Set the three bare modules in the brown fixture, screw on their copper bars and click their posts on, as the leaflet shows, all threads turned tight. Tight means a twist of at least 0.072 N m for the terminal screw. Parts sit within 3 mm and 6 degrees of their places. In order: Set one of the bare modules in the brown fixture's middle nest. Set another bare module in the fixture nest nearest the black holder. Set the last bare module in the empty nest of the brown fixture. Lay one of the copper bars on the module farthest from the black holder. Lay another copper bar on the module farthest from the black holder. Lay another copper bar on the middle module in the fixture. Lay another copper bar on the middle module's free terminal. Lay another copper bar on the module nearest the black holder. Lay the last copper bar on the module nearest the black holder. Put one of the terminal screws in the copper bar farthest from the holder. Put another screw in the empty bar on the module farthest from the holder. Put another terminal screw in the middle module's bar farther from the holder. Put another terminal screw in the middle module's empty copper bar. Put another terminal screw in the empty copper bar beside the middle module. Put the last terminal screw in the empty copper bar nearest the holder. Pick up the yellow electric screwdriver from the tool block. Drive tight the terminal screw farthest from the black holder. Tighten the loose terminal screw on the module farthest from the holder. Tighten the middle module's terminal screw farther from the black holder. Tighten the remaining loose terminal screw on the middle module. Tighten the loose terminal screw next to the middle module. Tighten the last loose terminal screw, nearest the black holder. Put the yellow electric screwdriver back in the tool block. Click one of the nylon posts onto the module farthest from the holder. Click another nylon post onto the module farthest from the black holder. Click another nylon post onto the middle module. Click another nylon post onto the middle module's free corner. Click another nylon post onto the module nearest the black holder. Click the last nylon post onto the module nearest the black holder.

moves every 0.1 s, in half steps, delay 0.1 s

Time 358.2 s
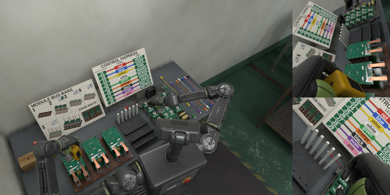C551 R529793462493600506422491562009t517530606i518564608m506543574r490540566l478539559e626726446 L423759369503600498457500410035t516479625i520429626m504429625r487437621l473434609e423756293

hold
L502502500t504458483m500515495
L500508498
L500512498
L502510500
L504506499
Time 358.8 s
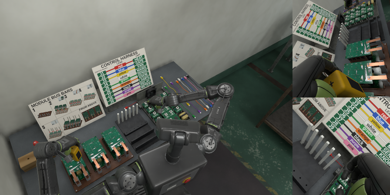C551 R529793462493600506422491562009t517530606i518564608m506543574r490540566l478539559e626726446 L422761369503600498457500410035t516479625i520429626m504429625r487437621l473434609e424757292

L504502499
L504502499t503458483i501526491
L504502499
L502502500
L502504500
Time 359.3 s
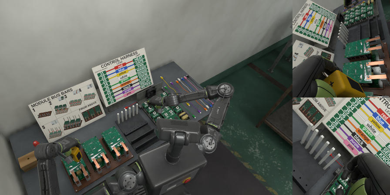C551 R529793462493600506422491562009t517530606i518564608m506543574r490540566l478539559e626726446 L422763369503600499457500410035t515479624i522429626m504429625r487437621l473434609e424758291

L502506500
L502508500
hold
L501508498
hold
